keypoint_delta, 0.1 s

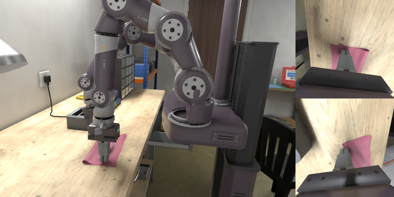R -185 384 818, 28 96 -4, 95 -28 -14, 2. L -134 390 621, 0 100 0, -99 0 14, 2. Base. Camera 562, 1 27 96, 100 -4 0

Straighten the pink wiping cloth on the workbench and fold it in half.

R500500500496501501504499500 L502500500505501500496501501 B500500500
